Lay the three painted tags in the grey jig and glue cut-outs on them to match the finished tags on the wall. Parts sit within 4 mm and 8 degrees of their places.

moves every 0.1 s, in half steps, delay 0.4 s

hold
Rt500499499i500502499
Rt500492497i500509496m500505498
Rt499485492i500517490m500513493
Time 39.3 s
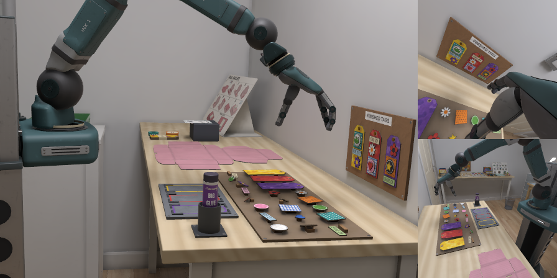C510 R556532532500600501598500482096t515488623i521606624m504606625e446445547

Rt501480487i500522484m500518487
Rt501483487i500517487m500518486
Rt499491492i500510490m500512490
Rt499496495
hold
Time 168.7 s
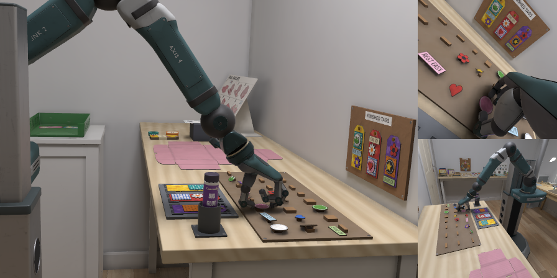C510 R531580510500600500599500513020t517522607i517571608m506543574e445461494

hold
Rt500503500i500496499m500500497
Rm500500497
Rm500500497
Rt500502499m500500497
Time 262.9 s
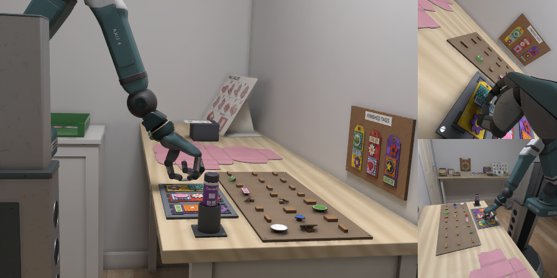C510 R485577549501600496600500507003t517533607i519558607m506544567e417445544

R500510500t501502499i500498500
Rt500501500i500499500
Rt500499500i500501500
Rt500496500i500503499
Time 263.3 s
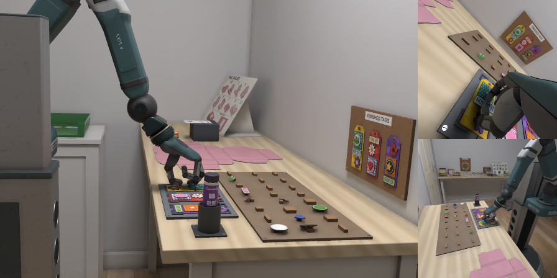C510 R485580548500600496600500507003t517533607i519558607m506544567e420446544

Rt500494500i500506499
Rt500495501i499506500m500500503
Rt500498500m500500505
Rm500500506
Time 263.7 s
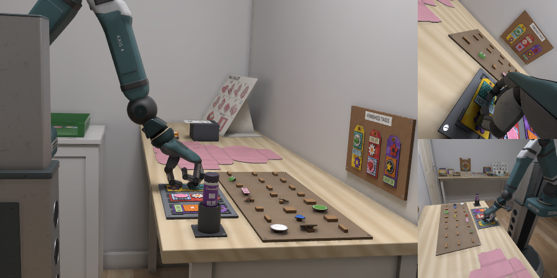C510 R485581548501600496600500507004t517532607i519559608m506544567e421447544

Rt500500499
Rt500501499
Rm500500501
hold
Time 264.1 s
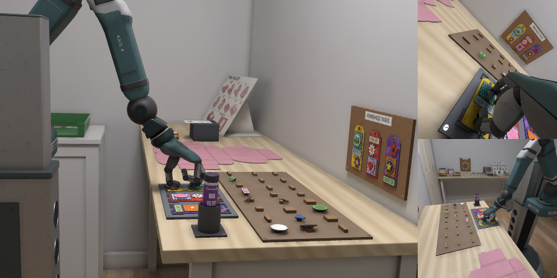C510 R485581548501600496600500507012t517527607i518565607m506543571e421447544

Rm500500501
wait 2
R500492500
R501484498t499495500i499505500
R506470496500500500500t498490501i499511500
R517458489500502500500i499510500
R540468474502508501500t499494500
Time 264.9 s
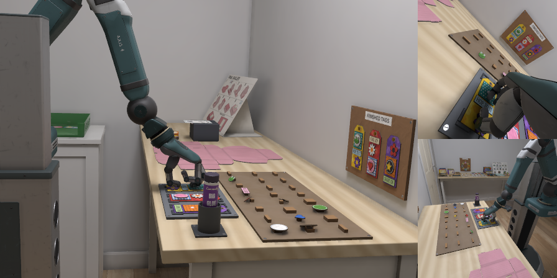C510 R485581548501600496600500507011t517528606i518565607m506543574e421447544

R567484459502512501500
R584496446502514501500
R590500442503516499500
R591500440503514499500
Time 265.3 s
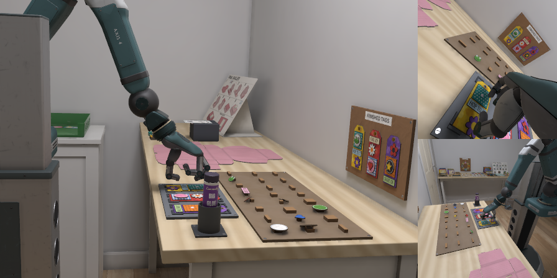C510 R486575547501600496600500506024t516520607i517574608m506543574e416444543

R591500440503514499500
R586502441501512498500
R581502445501510498500
R566502456501508498500
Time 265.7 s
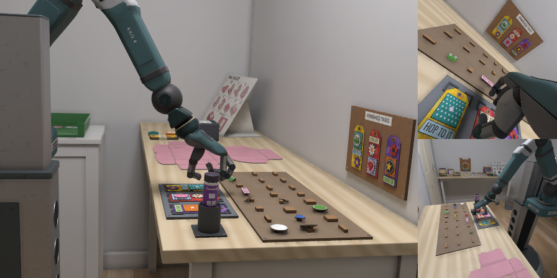C510 R503573537500600498600500495027t516518606i516576608m506543574e423449540

R546500468501506498500
R523498483
R507500494
hold
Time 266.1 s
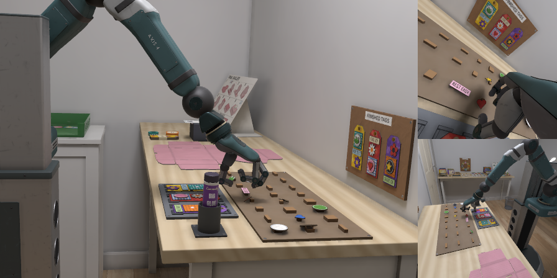C510 R522573525499600500599501486027t516518606i516576608m506543574e432457535

hold
hold
B493500500
B480500500
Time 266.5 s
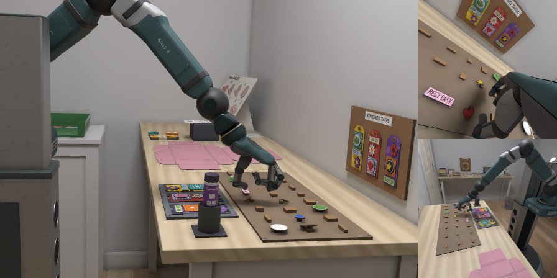C510 R529573521500600500599500484027t516518606i516576608m506543574e436461533

B465500500
B454500500
B446500500
B442500500
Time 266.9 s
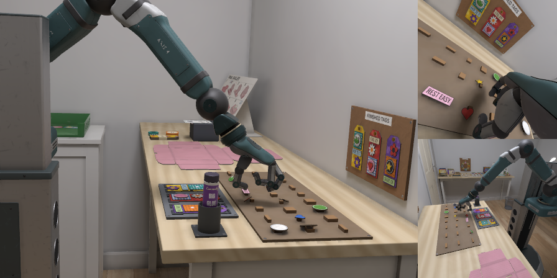C510 R529573519500600499599500484027t516518606i516576608m506543574e436461532

B443500500
B449500500
B458500500
B471500500
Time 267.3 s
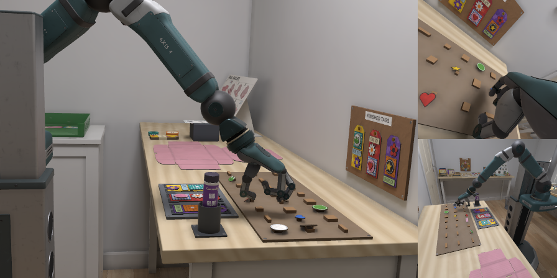C510 R532573498500600500599500484027t516518606i516576608m506543574e439461513

B486500500
hold
hold
hold
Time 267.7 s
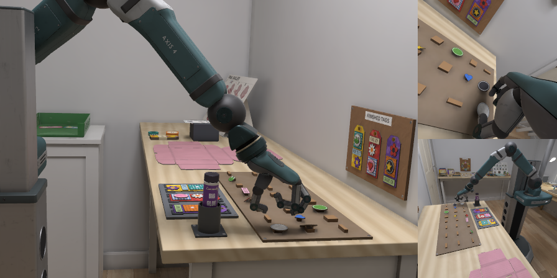C510 R536573477500600500599500484027t516518606i516576608m506543574e442461491

hold
hold
hold
hold
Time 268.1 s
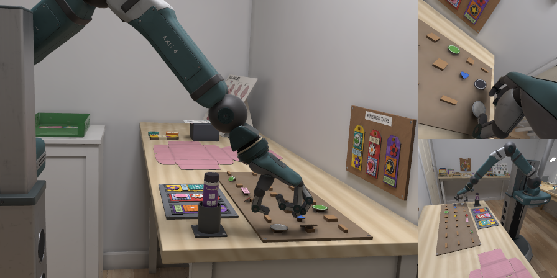C510 R536573476500600500599500484027t516518606i516576608m506543574e443461488

R500516500
R500530500
R500530500
R500522500
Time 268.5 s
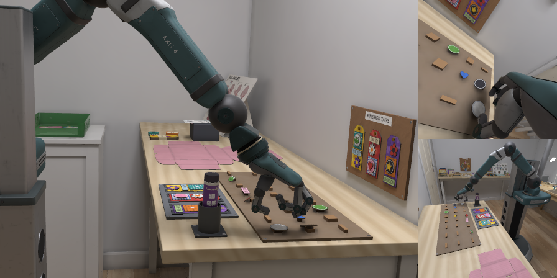C510 R536573476500600500599500484027t516518606i516576608m506543574e443461488

R500514500
R500510500
hold
hold
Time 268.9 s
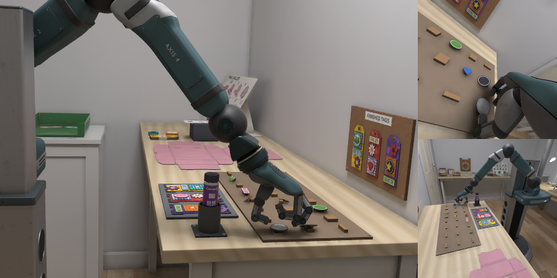C510 R536579476500600500599500484027t516518606i516576608m506543574e445463487

Rt501505500i500495500
hold
Ri500495500
Ri501495500
Rt500501500
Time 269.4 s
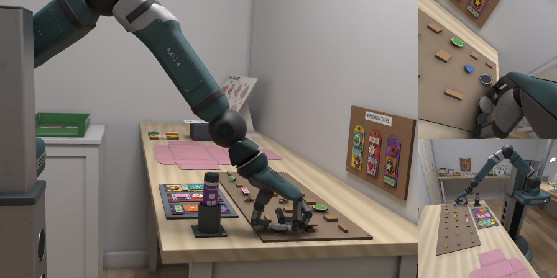C510 R536580476500600500599500484027t516518606i516576608m506543574e446464487

Rt500501500i500499500
Rt500499500i500499500m500500499
Rt500500499i500498499m500500497
hold
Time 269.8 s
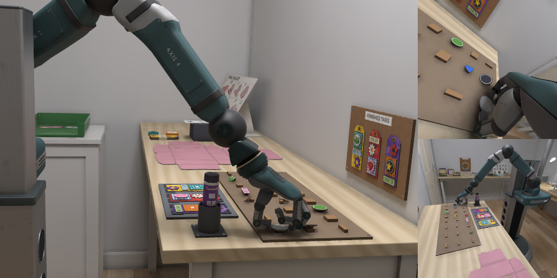C510 R536580476500600500599500484019t517522606i517570608m506543574e446464487

Rt500503499i500496499m500500497
Rm500500497
Rm500500497
Rt500501500m500500497
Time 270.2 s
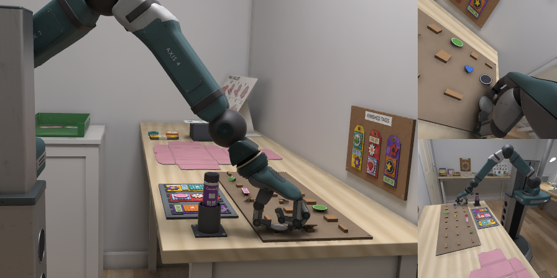C510 R536580476500600500599500484019t516522606i517569608m506544573e446464487

R500500500m500500497
R500494500
R499484502
R495470509500498500500
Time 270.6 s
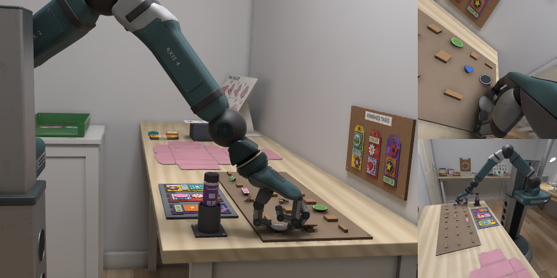C510 R536580476500600500599500484018t517523606i517569608m507544569e446464487

R488462519500496500500
R475470544500492500500
R461486569500488500500
R451496584500486500500
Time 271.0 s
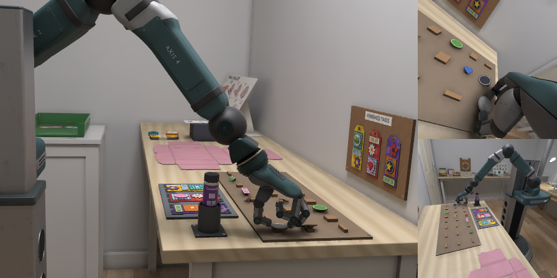C510 R536578476500600500599500484018t517523607i517568608m507544566e445463487

R448500592499484502500
R448502594499482502500
R447502595500480500500
R447502595500480500500
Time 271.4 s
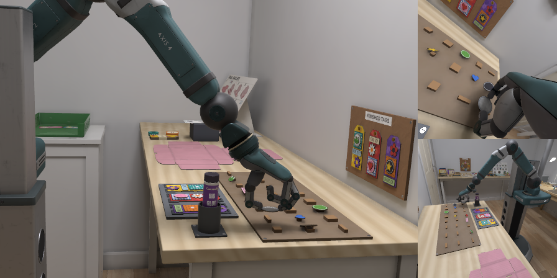C510 R531573485501600499599499489018t517523607i517568608m507544566e440457492

R446504597501480503500
R446502597501480503500
R446502597500478500500
R446502597500478500500
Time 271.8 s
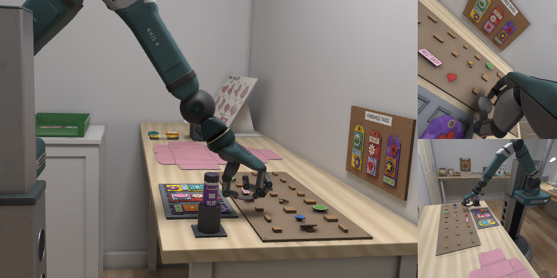C510 R519573504501600499600499503018t517523607i517568608m507544566e434452499

R447502595502478501500
R448502592500478500500
R450502586500478500500
R461502569502484501500
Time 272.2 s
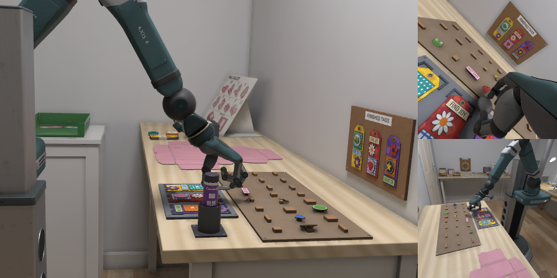C510 R507573524501600499598500519018t517523607i517568608m507544566e429448507

R473500550502490501500
R486500527499494502500
R494500511
hold
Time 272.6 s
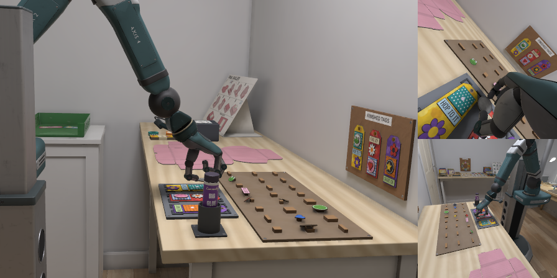C510 R496574543501600499594500535018t517523607i517568608m507544566e425447514

R499500502
hold
hold
R501516503
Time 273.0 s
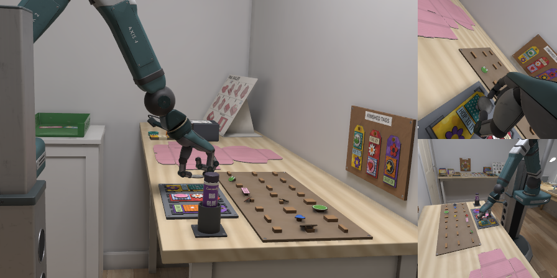C510 R493574549500600499592500540018t517523607i517568608m507544566e424447517

R503528503501500498500
R501528503
R500520500500500500500
R500514500
R502508501i500498499
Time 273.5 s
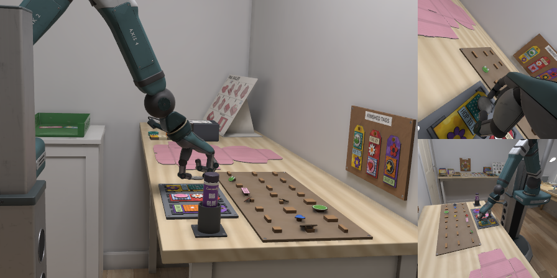C510 R493576550500600499592500540018t517523607i517568608m507544566e425447517

R500504500i500499500
Rt500499500i500501500
Rt500496500i500503500
Rt499494501i499506500
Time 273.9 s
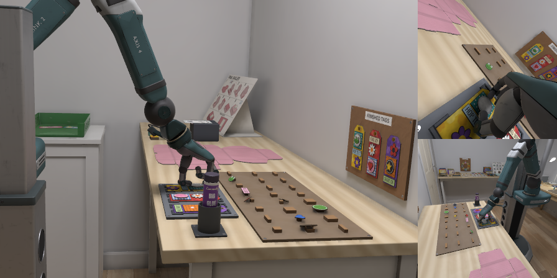C510 R493580550500600499592500540018t517523607i517568608m507544566e428450519

Rt499496500i499507500m500500504
Rm500500506
Rm500500506
Rm500500504
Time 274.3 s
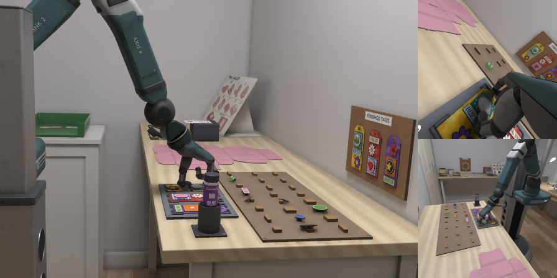C510 R493581550500600499592500540021t517520607i517570608m507544566e429451519

hold
hold
R500492500m500500501
R501482498t500501500
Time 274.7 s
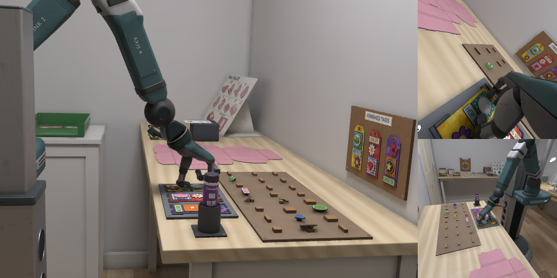C510 R493580550500600499592500540027t516518607i516576608m507543572e429451519

R505470493500502500500t501503499i501497499m500500499
R510462485500504500500t500502500i500498500m499500500
R527470463499510502500t500502500i500498500
R542484441499516502500t500499500i500500501m500500501
R554494426499520504500t500499500
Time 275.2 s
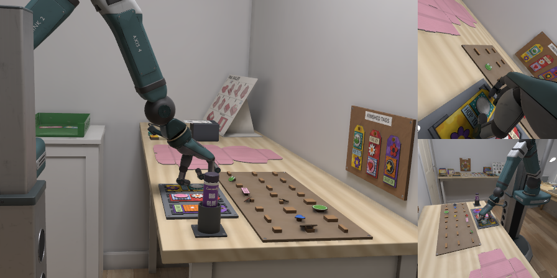C510 R493579550500600499592500540027t516518607i516576608m507543574e427449518

R559498417499522504500
R560500414499522502500i500500499
R558502413499520502500
R558502413499520504500
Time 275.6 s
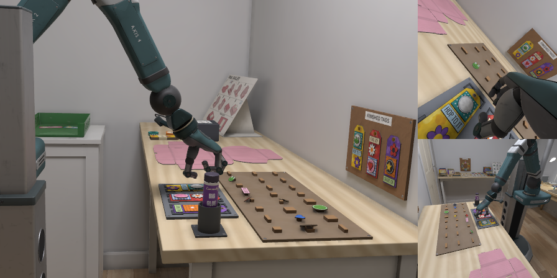C510 R499573543499600499594501533024t516520606i516574608m506543574e425447514

R560500414499518504500
R558500413499518502500
R558500413499518502500
R558500413499518502500
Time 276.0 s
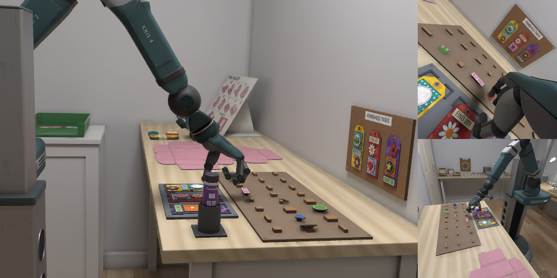C510 R511573525497600499598504518025t516519606i517574607m506543574e431450507

R558502413499516502500
R558502413499516502500
R558500415499514502500
R554500420499512502500
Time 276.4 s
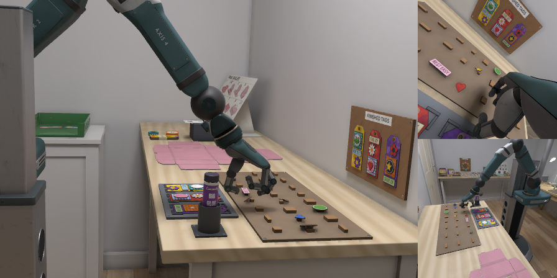C510 R524573507494600500600506504025t516519606i517574607m506543574e438455500

R549500427499512502500
R539500442499510502500
R526500459500506500500
R513500477
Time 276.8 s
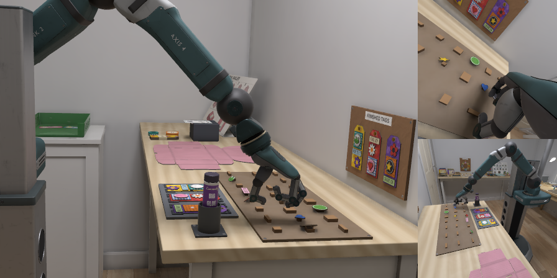C510 R537573489491600501599509492025t516519606i517574607m506543574e444462493

hold
R500500500500500500500
hold
hold
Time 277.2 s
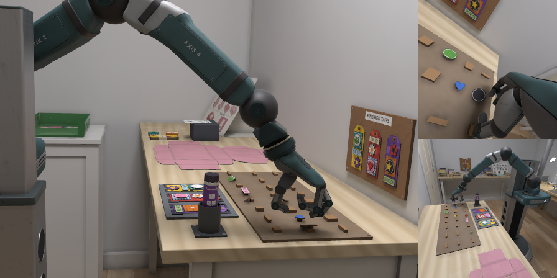C510 R546573477490599502598511485025t516519606i517574607m506543574e449469488

R498512499
R498524499
R500526500
R500518500
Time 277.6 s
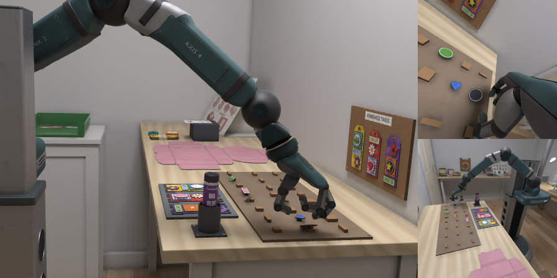C510 R546573476490599502598510484025t516519606i517574607m506543574e450469487

R500510500
R500508500
R500506506
R498502512500498500500
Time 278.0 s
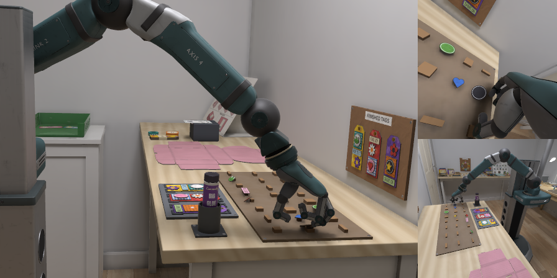C510 R546578476490599502598510484025t516519606i517574607m506543574e451471487

R497500514
R498500512500498500500
R498500512500498500500
R497498514500498500500
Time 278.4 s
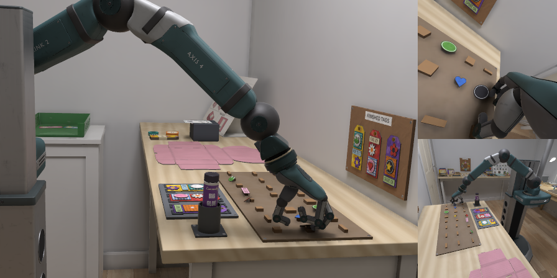C510 R546579476490599502598510485025t516519606i517574607m506543574e452472487

R497498514500498500500
R497500514500498500500
R497500514500498500500
R500498513500498500500
